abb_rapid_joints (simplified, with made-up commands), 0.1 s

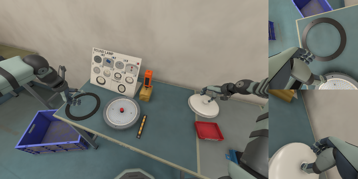R joints 132 32 -38 80 -46 -19 -34, 513 -485 944, -3 4 -100, 96 26 -2, 46, tips 12 10 105, 17 69 105, 3 68 105, -10 70 103. L joints 129 46 50 90 69 -31 60, 519 267 1002, 23 -71 -67, 20 -64 74, 56, tips 13 -5 104, 17 -74 105, 3 -73 105, -10 -74 102. Torso joints 722. Base. Camera 134 -6 1455, 68 -5 -73, -7 -100 0
T_ROB_R: MoveAbsJ [132.2,32.2,-38.0,79.6,-45.5,-19.4,-34.4], v10, fine, tool0;
T_ROB_R: g_MoveTo 45.6;
T_ROB_R: Set_thumb [12.5,10.1,104.6];
T_ROB_R: Set_index [17.4,68.5,105.0];
T_ROB_R: Set_middle [3.3,68.2,105.2];
T_ROB_R: Set_ring [-10.5,69.6,102.5];
T_ROB_L: MoveAbsJ [128.8,45.7,50.3,90.2,69.4,-31.5,60.4], v10, fine, tool0;
T_ROB_L: g_MoveTo 55.7;
T_ROB_L: Set_thumb [12.7,-5.2,104.4];
T_ROB_L: Set_index [17.4,-73.7,105.1];
T_ROB_L: Set_middle [3.3,-73.4,104.9];
T_ROB_L: Set_ring [-10.2,-73.8,102.2];
Set_torso [722.1];
Set_base [0.0,0.0,0.0];

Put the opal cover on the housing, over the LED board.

T_ROB_R: MoveAbsJ [128.5,37.3,-36.8,72.4,-48.8,-21.3,-38.9], v300, fine, tool0;
T_ROB_R: g_MoveTo 46.0;
T_ROB_R: Set_thumb [12.5,9.9,104.6];
T_ROB_R: Set_index [17.3,68.3,105.0];
T_ROB_R: Set_middle [3.3,67.5,105.2];
T_ROB_R: Set_ring [-10.5,69.4,102.5];
T_ROB_L: MoveAbsJ [128.7,45.6,50.3,90.2,69.4,-31.5,60.4], v10, fine, tool0;
T_ROB_L: g_MoveTo 56.0;
T_ROB_L: Set_thumb [12.8,-5.1,104.4];
T_ROB_L: Set_index [18.3,-74.3,105.1];
T_ROB_L: Set_middle [3.2,-73.0,104.9];
T_ROB_L: Set_ring [-10.2,-73.6,102.2];
Set_base [0.0,-0.1,0.0];
